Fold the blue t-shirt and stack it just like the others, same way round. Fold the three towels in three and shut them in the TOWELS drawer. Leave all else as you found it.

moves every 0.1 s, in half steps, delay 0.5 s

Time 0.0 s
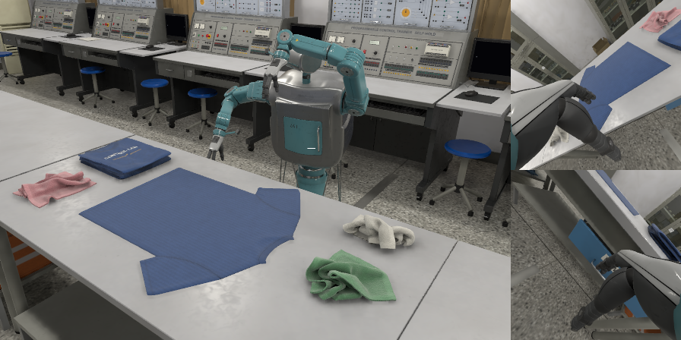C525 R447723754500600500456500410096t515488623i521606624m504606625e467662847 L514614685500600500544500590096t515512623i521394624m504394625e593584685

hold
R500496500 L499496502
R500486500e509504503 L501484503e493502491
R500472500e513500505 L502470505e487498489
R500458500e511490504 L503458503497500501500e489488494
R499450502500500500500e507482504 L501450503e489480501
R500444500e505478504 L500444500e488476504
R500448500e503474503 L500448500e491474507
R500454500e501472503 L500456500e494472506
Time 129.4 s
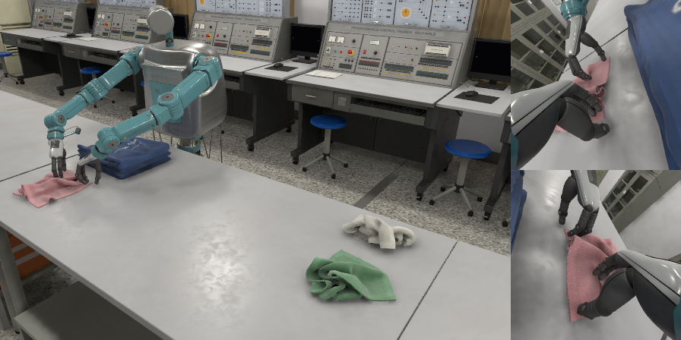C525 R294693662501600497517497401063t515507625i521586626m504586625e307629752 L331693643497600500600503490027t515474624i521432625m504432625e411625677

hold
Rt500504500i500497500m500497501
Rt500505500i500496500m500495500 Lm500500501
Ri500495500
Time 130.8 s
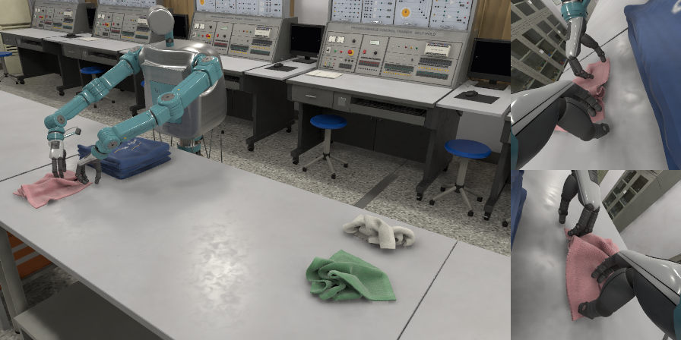C525 R294693662501600498517498401052t515510624i521577626m504576625e309628751 L331693643497600500600503491027t515474624i521432625m504432626e411625677

Ri500494499m500496500
Rt501506500i500495500m500496500 Li500499500
Rm500496500 Lm499500500
Rt500506500i500496500m500496500
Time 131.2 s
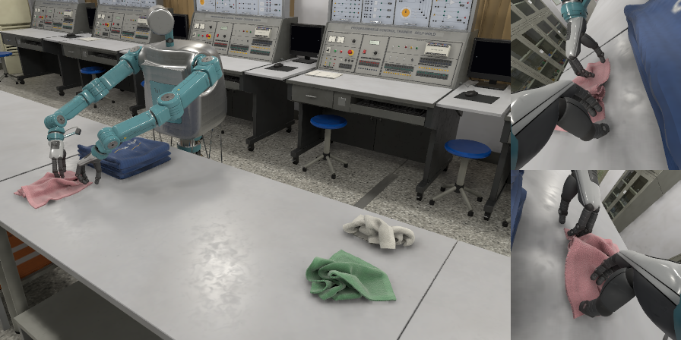C525 R294693661501600498517497401041t514514624i521569626m504570625e309628751 L331693643497600500600503491026t515474624i521433625m505432625e411625677

Rt500506500i500495500m500496500
Rt500506500i500495500m500496500 Lm500499501
Rt500506500i500495500m500496500
Rt500506500i500494500m500496500
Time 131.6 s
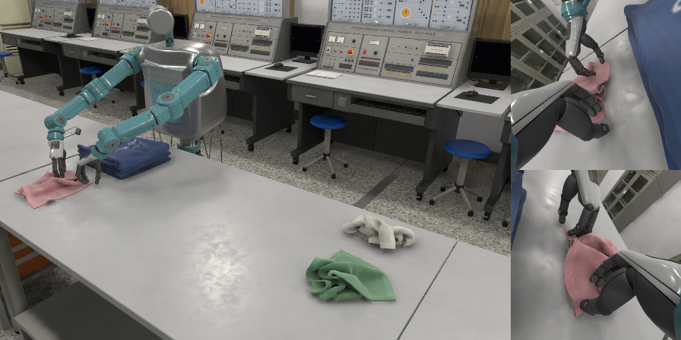C525 R294693662501600498517497401034t515516624i521564625m504566625e309628751 L331693643497600500600503491027t515474624i521433625m505432625e411625677

Rt500506500i500494500m500496500
Rt500506500i500494500m500496500
Rt501506500i500494499m500496500
Rt501506500i500494499m500496501 Li500499501
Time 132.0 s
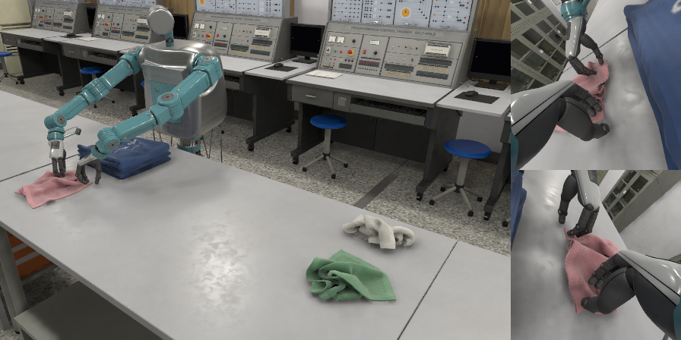C525 R294693661501600497517497401023t515521624i521559626m504561625e309628751 L331693643497600500600503491027t515474624i521432625m504432625e411625677

Rt501507500i500495499m500496501
Rt500507500m500495500
Rt500507500m500494500
Rt500503499m500494499
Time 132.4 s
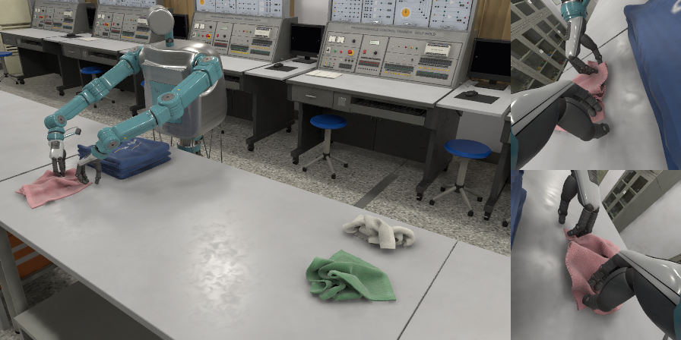C525 R294693661501600497517497401013t515526624i521552626m504556625e309628751 L331693643497600500600503491027t515474624i521432625m504432625e411625677

Rt501512497i499492497m500497498
Rt503525491i497484493m501493496
Rt504536484i496477488m501490494 Lm500499501
Rt505537483i496477487m501490494
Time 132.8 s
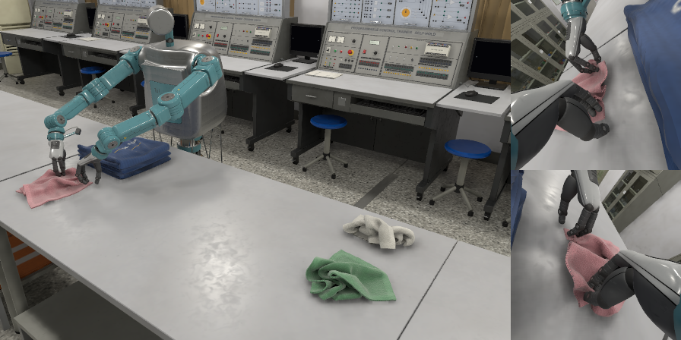C525 R294693661501600497517497402004t515530625i522549625m504551626e309628751 L331693643497600500600503491027t515474624i521433626m504432625e411625677

Li500498500
hold
hold
R498500499
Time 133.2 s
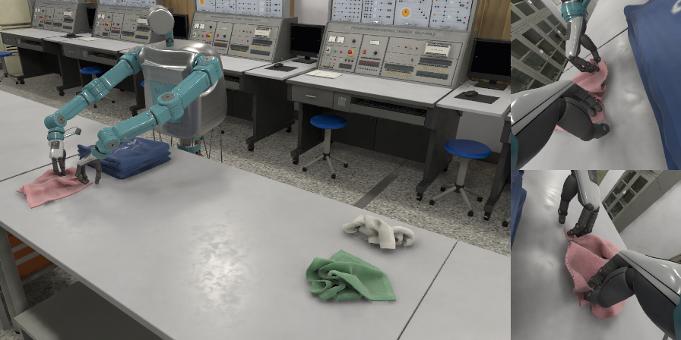C525 R294693661501600497517497401000t515533624i522547624m505548624e309628751 L331693643497600500600503491027t515474624i521433626m504432625e411625677

R497496503502500501500 Li500499500
R494492506
R492484510502500501500 Lm500498501
R492478510504500501500 Li500499500
R488484511
R485492514502500501500 Lm500497500
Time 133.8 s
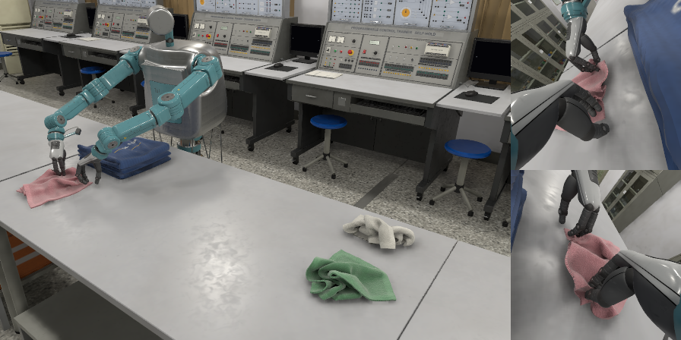C525 R294693662501600498517498401000t514534624i521548625m504547624e308629752 L331693643497600500600503491027t515474624i521432625m504433625e411625677

R477496517
R474498521
R469498523 Lm499498501
R463498527
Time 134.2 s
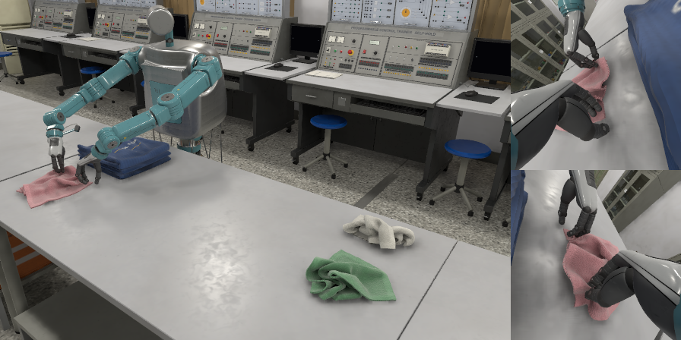C525 R292689664500600500517500401000t514534624i521548625m504547624e303628755 L331693643497600500600503490027t515474624i521432625m504433625e411625677

R457498532
R454500535
R452500536 Li500501500
R447500537
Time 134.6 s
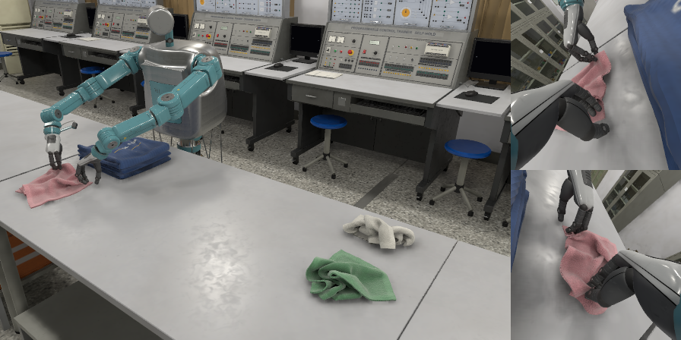C525 R287688668500600500517500401000t514534624i521548625m504547624e299629759 L331693643497600500600503490027t515474624i521432625m504432625e411625677

R447500537 Lm500498502
R449500537
R452500534
R458502530 Lm501498501
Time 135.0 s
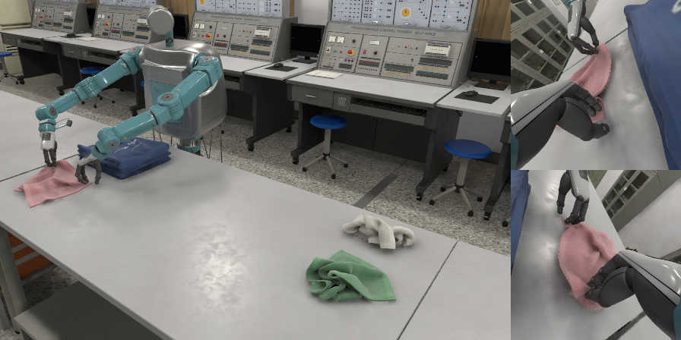C525 R277688676500600500517500401000t514534624i521548625m504547624e294629765 L331693643497600501600503491027t515474624i521432625m504432625e411625677

R464502526
R467502522
R470500519
R473500516 Li500500501
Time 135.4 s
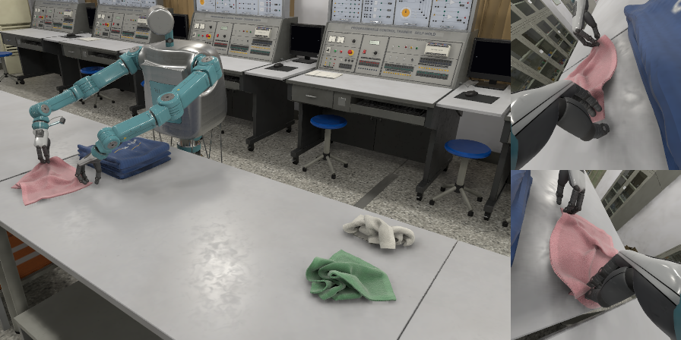C525 R268687683500600500517500401000t514534624i521548625m504547624e290629770 L331693643497600500600503491027t515474624i521432625m504432625e411625677

R483500511 Lm499500501
hold
L505508498499500497500i500499500m499503500
Lm499504499
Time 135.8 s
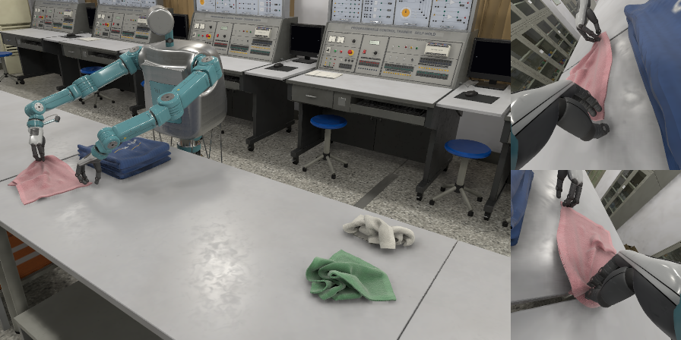C525 R260688688500600500517500401000t515534624i521548625m504547624e289628771 L331693643497600500600503491027t515474624i521433625m505431626e411625677

Lm499505499
Lm499506499
Lm500506498
Li501499499m500506498
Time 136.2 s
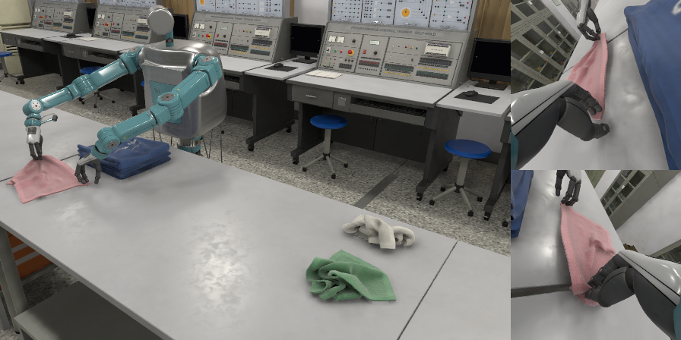C525 R258687690500600500517500401000t515534624i521548625m504548624e288628772 L331693644497600500599503490029t515474624i521433626m504428627e411625677

Lm500506498
Lm500505499
Li500501500
Li499502500
Li499503500m500501500
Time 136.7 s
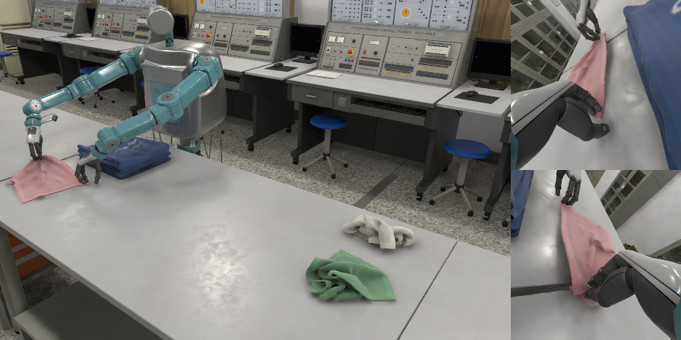C525 R258687690500600500517500401000t515534624i521548625m504548624e288628772 L331693644497600500599503490028t515474624i521432626m504430626e411625677

hold
R503502499 L504506499m500499500
R509502499 L506506502i499503500
R515500501e489502519 L508506507i499504500
R522500503e486504527 L513506513m501499501
R527500507m501490494 L516506516i500504500m501499501
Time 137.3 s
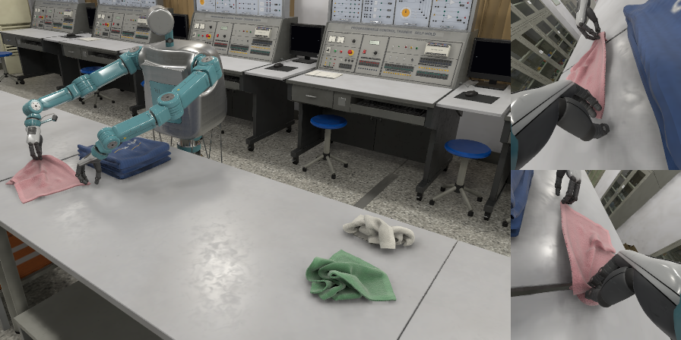C525 R258687690500600500517500401000t515534624i521548625m504548624e288628772 L331693644497600500599503490026t515474624i521431625m504435625e411625677

R528502510 L519506519m501498501
R526500511 L521506520
R522500510 L519506519m500498500
R516500510 L514506513i501501499
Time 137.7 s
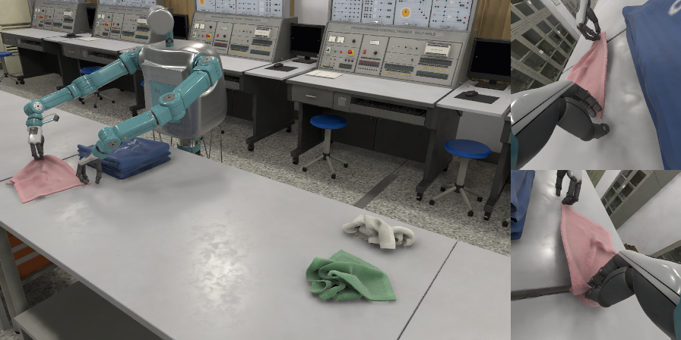C525 R261687690500600500517500401000t515534624i521548625m504548624e287629775 L332693645497600500600503490026t515474624i520432626m504434625e415625675

R510500508t505535483 L511506512m499498500
R504502506
L503506503m499499501
Li500499500
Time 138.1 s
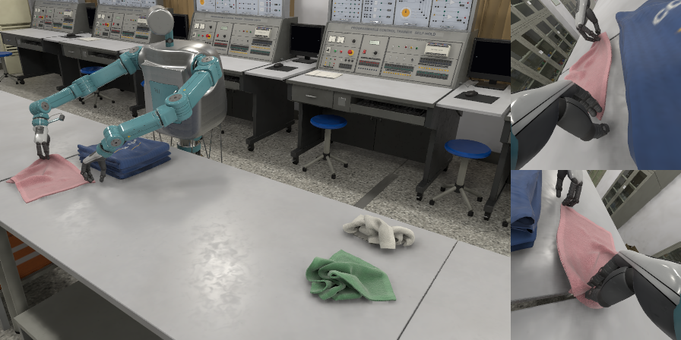C525 R266687692500600500517500401000t514534624i521548625m503547624e284631781 L335693649497600500600503491026t515474624i521434626m505433625e422625672

hold
hold
L501500503501498498500t500504500i500495501m500496501
L499492502t500509500i500488501m500489500
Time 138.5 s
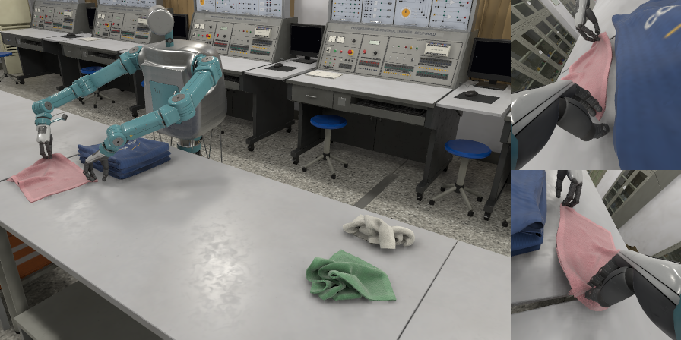C525 R267688694500600500517500401000t514534624i521548625m503547624e284631784 L336693650497600500600503490026t515474624i521434625m504432625e424624671

L497484501500496500500t500514500i500481500m501481500
L494480500500492500500t500515500i500482499m501480499
L490482499500490500500i500491500m500491500
L487488500500488500500i500498500m500499500
L481492500500486500500t500502500
L477492500500486500500m500502500
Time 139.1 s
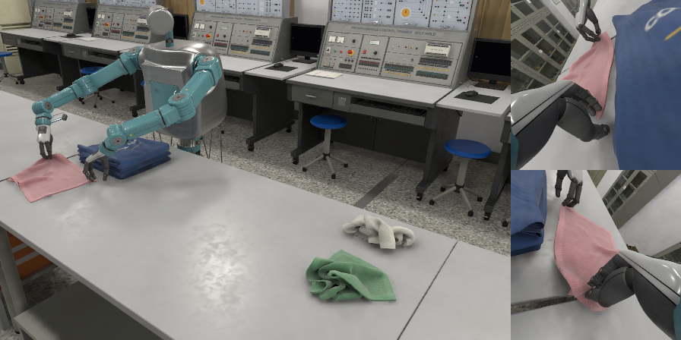C525 R267688694500600500517500401000t514534624i521548625m503547624e284631783 L336692650498600500600502492039t515480624i521426626m504425626e425623671

L473496499500486500500
L471498498500486500500
L473498497500488500500e471490509
L475498498500492500500
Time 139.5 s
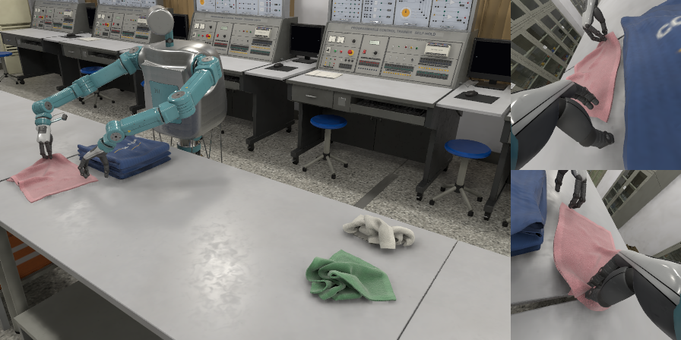C525 R267688693500600500517500401000t514534624i521548625m503547624e284631783 L334689650498600500600502501064t515492624i521413625m504413626e423621670

L480500497500494500500
L485502499500494500500
L492500499
hold
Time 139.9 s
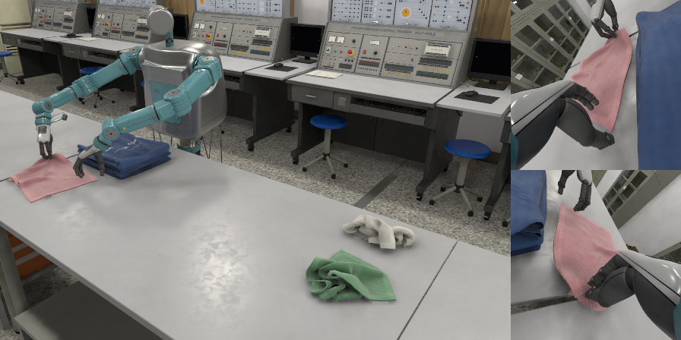C525 R267688694500600500517500401000t514534624i521548625m503547624e284631783 L328688650498600500599502510064t515492624i521414625m504414626e418619672

hold
hold
L496506499
L492510499500502500500
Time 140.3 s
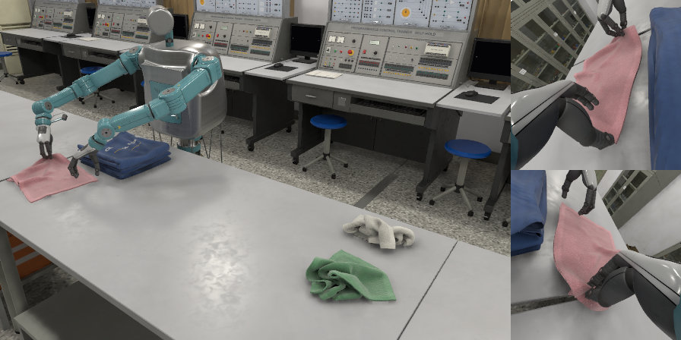C525 R267688693500600500517500401000t514534624i521548625m503547624e284631783 L325688650498600500599502515064t515492624i521414625m504414626e414619674

L485516499499504502500
L482518498499504502500
L484516499
L487512500500502500500
L494506498
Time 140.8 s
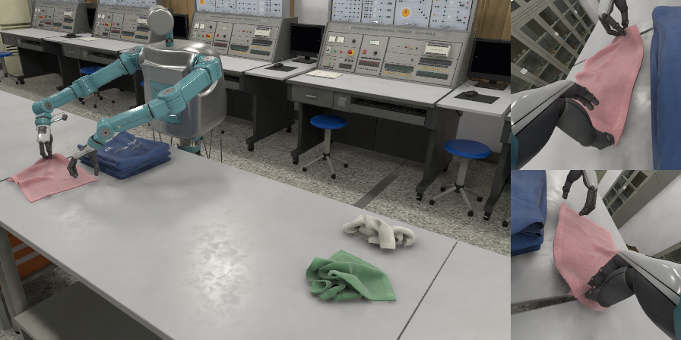C525 R267688694500600500517500401000t514534624i521548625m503547624e284631783 L324688649498600500599502514064t515492624i521414625m504414626e413620675

L498504499
hold
hold
hold
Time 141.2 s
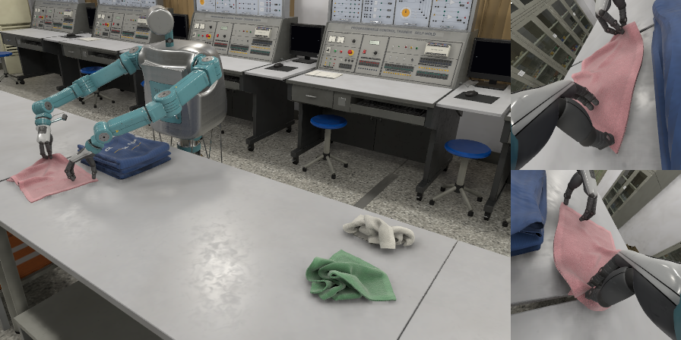C525 R267688694500600500517500401000t514534624i521548625m503547624e284631783 L320692649497600500599503512064t515492624i521414625m504414626e407623679

L500504500
L500506500
L500508500
L500508500t500499500
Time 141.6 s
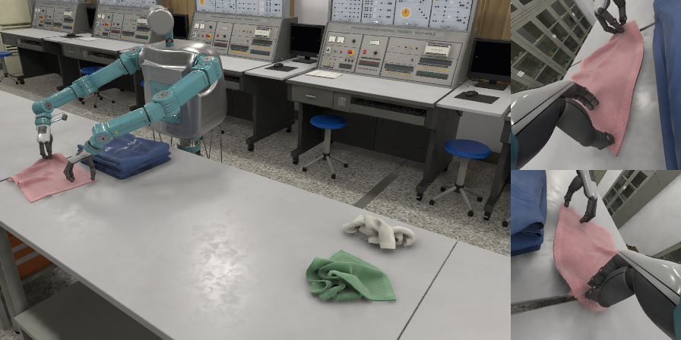C525 R267688694500600500517500401000t514534624i521548625m503547624e284631783 L320692649497600500599503512064t515493624i521414625m504414626e407624679

L500508500
hold
hold
Lt500495500i500505500m500505500
L500510500
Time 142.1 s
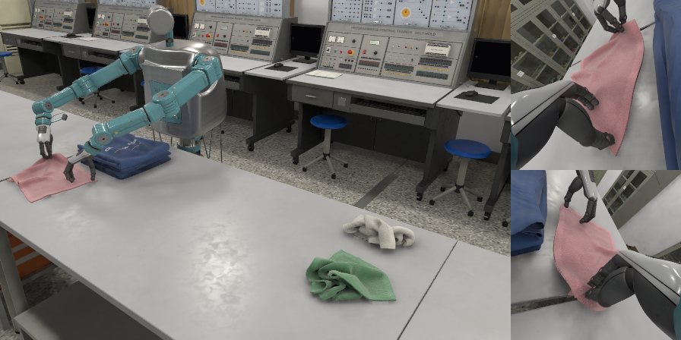C525 R267688694500600500517500401000t514534624i521548625m503547624e284631783 L320693649498600500599502512064t515493624i521414625m504414625e406624680

Li500505500m500505500
L502508501t500495500i500505500m500505500
Lt500495500i500505500m500505500
L501508498499500502500t500494500i500505500m500505500
L500510500i500505500m500505500
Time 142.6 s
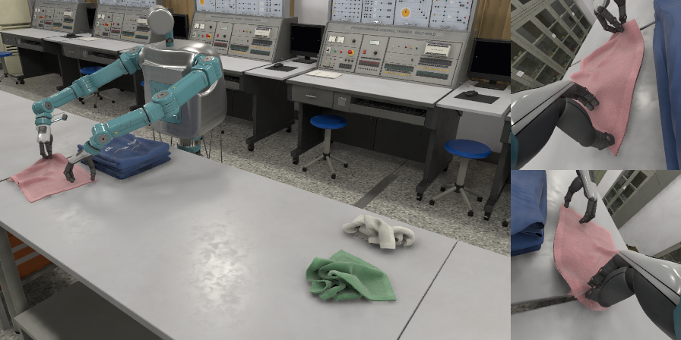C525 R267688694500600500517500401000t514534624i521548625m503547624e284631783 L320693649498600500599502512059t515492624i521418625m504418625e406624680

Lt500494500i500505500m500505500
L502508501i500505500m500505500
Lt501494500i500505500m500505500
Lt501494500i500505500m500505500
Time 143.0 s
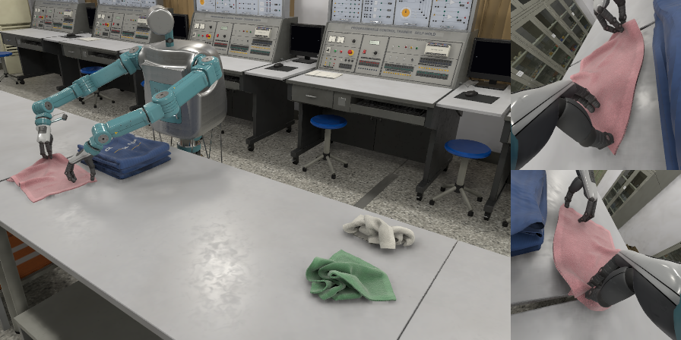C525 R267688694500600500517500401000t514534624i521548625m503547624e284631783 L320693649498600500599503512052t515490624i521423625m504423625e406624680

L500510500t501494500i500505500m500505500
Li500505500m500505500
Lt500494500i500505500m500505500
L502508501i500506500m500505500
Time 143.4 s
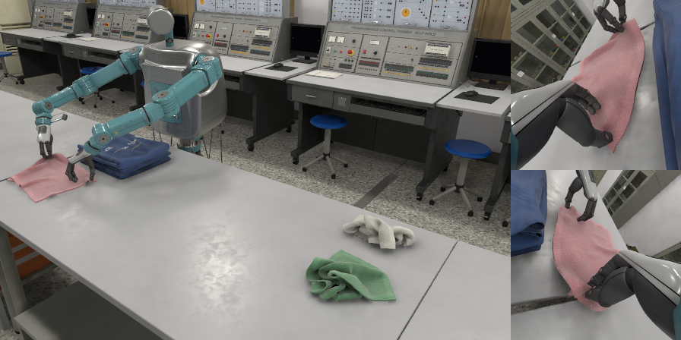C525 R267688694500600500517500401000t514534624i521548625m503547624e284631783 L320693649498600500599503512044t515488624i521428625m504429625e406624680

Lt500494500i500506500m500505500
L503510499t501494500i500506500m500505500
R500500500 Lt501494500i500507500m500505500
Lt501494500i499507499m500505499
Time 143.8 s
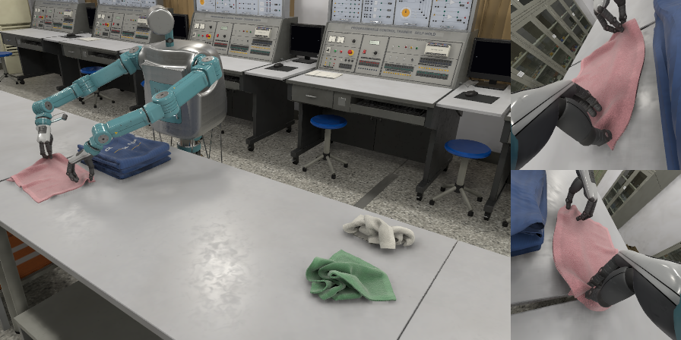C525 R267688694500600500517500401000t514534624i521548625m503547624e284631783 L320693649497600499599503512036t515485624i521433626m504434625e406624680

Lt500494500i499508499m500506500
Lt500494500i500507499m500505500
Lt500494500i500506500m500505500
Lt500494500i500506500m500506500
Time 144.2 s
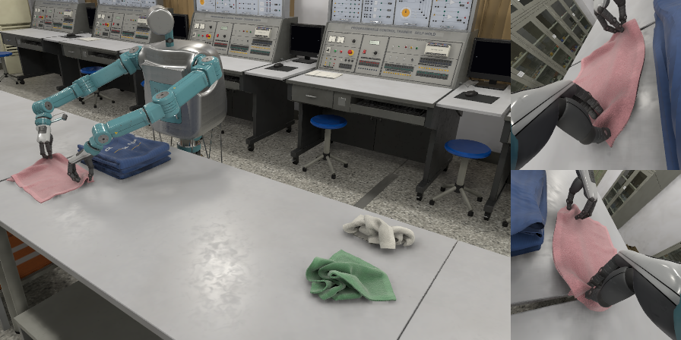C525 R267687694500600500517500401000t514534624i521548625m503547624e284631783 L320693649497600499599503512025t515480624i522439626m504441626e406624680

Lt501494500i500507499
Lt501493500i500507498m500506500
Lt501493500m500505499
L503508499t500493500
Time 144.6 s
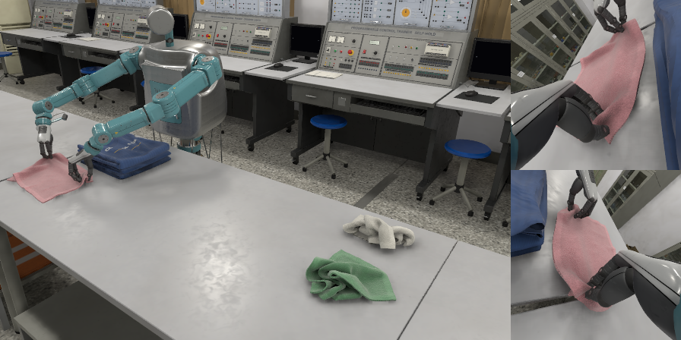C525 R267687694500600500517500401000t514534624i521548625m503547624e284631784 L320693649497600500599503512015t515476624i521445626m504446626e406624680

L503510499t501492498i499505498m500503498
Lt502479493i498514494m501508496
Lt504467486i497522489m501512493
Lt505464484i495524488m501514493
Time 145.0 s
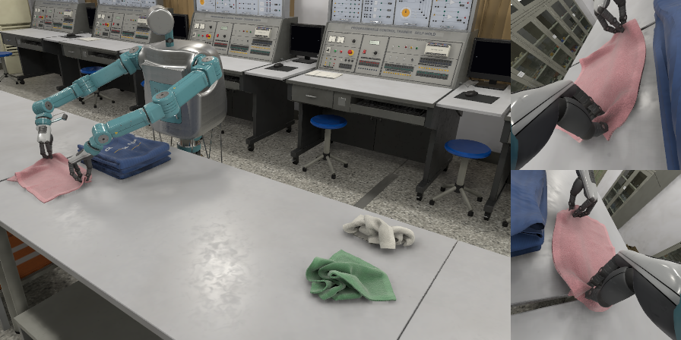C525 R267687694500600500517500401000t514534624i521548625m503547624e284631783 L320693649497600499599503512004t515470625i522450625m504451626e406624680

hold
Li496523487
Lt505463483i496523487
hold
hold
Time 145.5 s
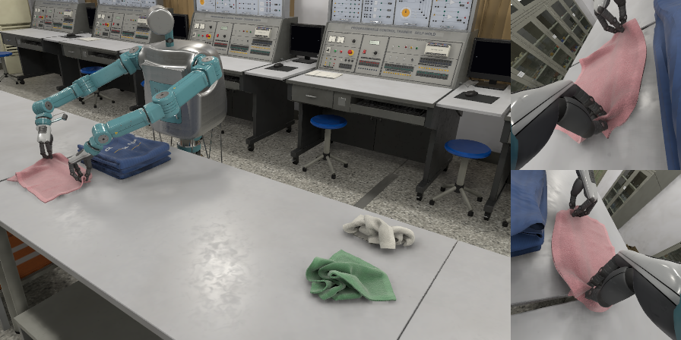C525 R267688694500600500517500401000t514534624i521548625m503547624e284631783 L320693649497600499599503512001t515468624i523452625m505452625e406624680

R499492497 L504498499
R500482494498502499500 L504488499
R500476494496502501500 L504478499
R502474494496500501500 L506472502499498502500
R502470494496500499500 L506468502
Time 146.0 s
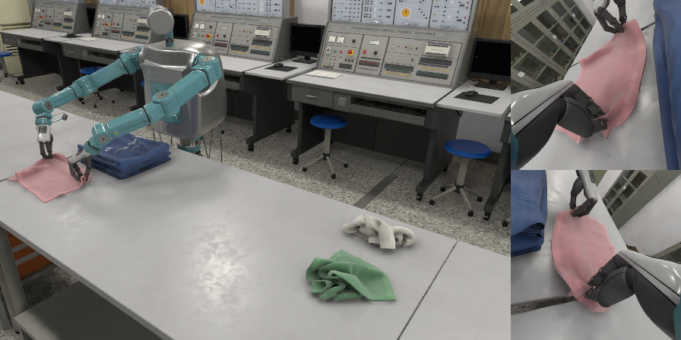C525 R267687694500600500517500401000t514534624i521548625m503547624e284631784 L319693649497600499599503511000t514467624i522452625m504453626e406624680

R503466492496500499500 L504464499
R505462491494500498500 L504458501501498503500
R507458492494500498500 L506452500
R509452493494502498500 L508446501499498504500
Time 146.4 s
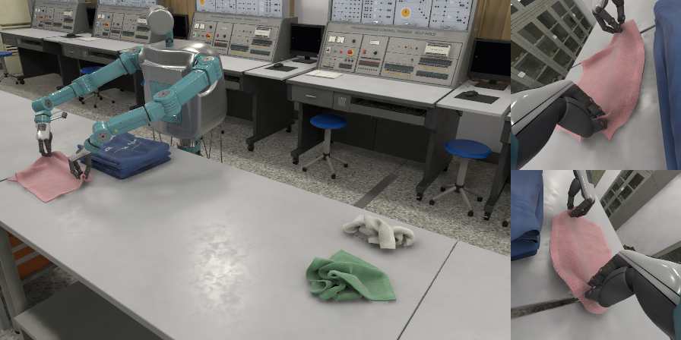C525 R268682692500600498517498401000t514534624i521548625m503547624e283630784 L320688650496600499599504512000t514467624i522451625m504453626e409622677

R510448491494504500500 L509442499498496506500e531460479
R511442491494504500500 L512438496499494508500e534458480
R512436489492502499500 L517434493500494506500m501513492e534460482
R515434488492502497500 L520428490499496508500e540462482
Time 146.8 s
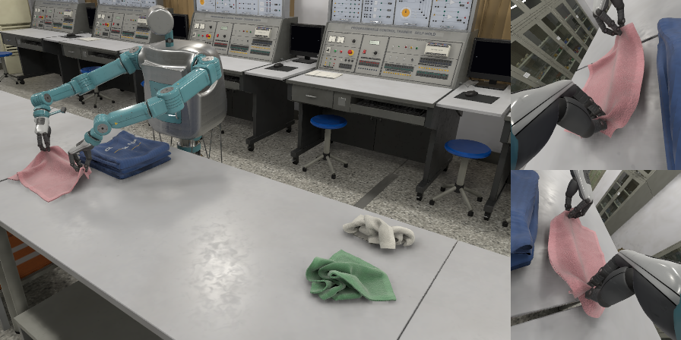C525 R269675691501600494516494401000t514534624i521548625m503547624e282628785 L321680649495600499599505513000t514467624i522451625m504453626e414616673

R517434489492504497500e491474501 L520426490499496508500e541462485
R517430489492504499500 L523424489499494508500
R517428489492504499500 L525424490499494508500
R519430488494502498500 L525428490500496506500
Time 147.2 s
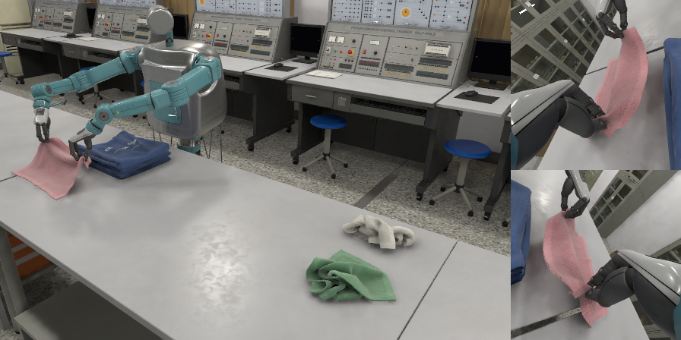C525 R271663688501599489514489402000t514534624i521548625m503547624e280624786 L324667649490600498598510517000t514467624i522451625m504453626e421608669

R522432486494502498500 L524428487500496506500
R522434486494502500500 L524430487498498506500
R520438490494502500500m502490495 L525434490499498504500e532470498
R520444490 L525438490499498504500e528470499
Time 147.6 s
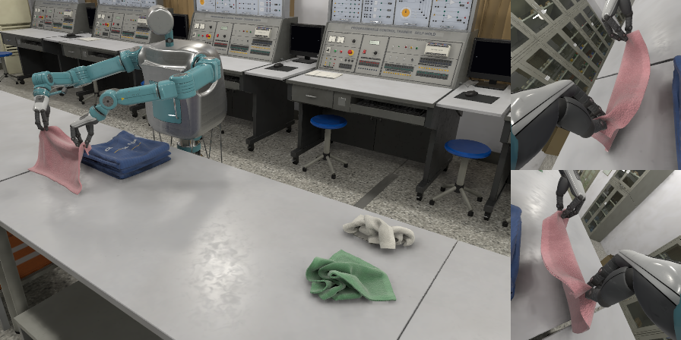C525 R274648686501599484511483402000t514535624i521548625m503547624e279619786 L328651646484599496597516521000t514467624i522451625m504453626e430600666

R518448489496502499500 L522444491499498504500e525476500
R518452489m501490494 L520448490501498504500e521478501
R518456491496500501500 L520454492e521486501
R515464493 L518462491499500502500e516486501
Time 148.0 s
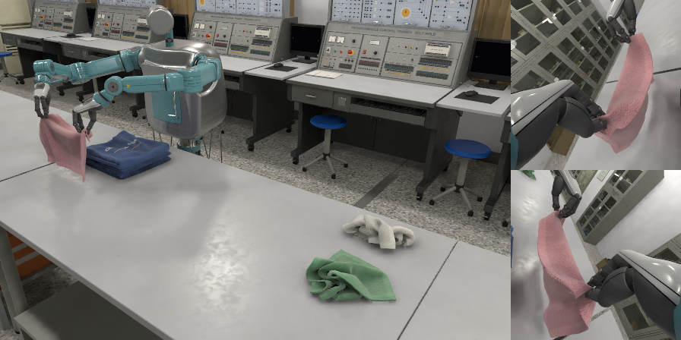C525 R279634683502598479510479403000t514535624i521548625m503547624e278614784 L333636644480598495595520522000t514467624i522451625m504452626e437594665

R513468492498502499500 L515466493499498502500e518490502
R513468494496502499500 L513466494499498504500e516492501
R512476496e501486496 L513474494e513494500
R508478494 L511478493499500502500e510492501
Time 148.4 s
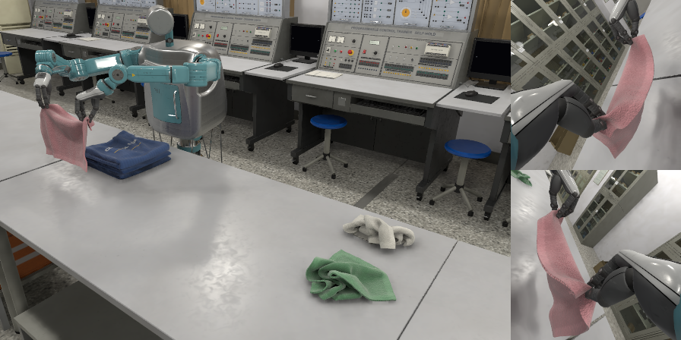C525 R283623681502597477509477403000t514535624i521548625m505548625e279610781 L338625642478597495594523524000t514467624i522451625m504452626e441590665

R510480497 L510478495
R507490498 L507488498
R501496498497500501500
hold
